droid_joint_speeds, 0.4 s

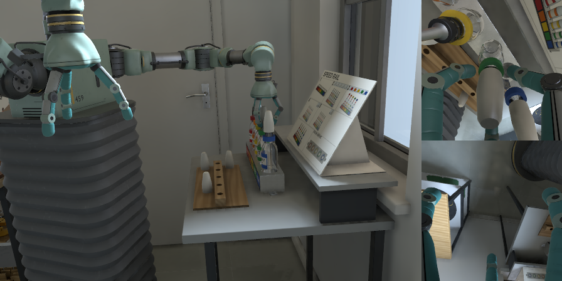R joints -14 134 15 116 -76 83 97, 378 -358 400, 0 0 -100, 0 100 0, 142, tips 0 -82 147, 71 41 147, -71 41 147. L joints 86 51 -85 78 -129 112 5, 559 380 225, 0 0 -100, 97 25 0, 50, tips 0 33 146, 29 -17 146, -28 -16 147. Torso joints 447. Base. Camera 828 -875 516, -35 90 -27, 94 34 -7

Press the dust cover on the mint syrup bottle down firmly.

[0.00, 0.00, 0.00, 0.00, 0.00, 0.00, 0.00, 0.00, 0.000, 0.000, 0.000, 0.000, 0.000, 0.000, 0.000, 0.000, 0.000, -0.08, -0.01, 0.02, -0.01, 0.00, -0.08, 0.03, 0.62, 0.000, 0.000, 0.000, 0.000, 0.000, 0.000, 0.000, 0.000, 0.000, 0.000, 0.000, 0.000, 0.000]
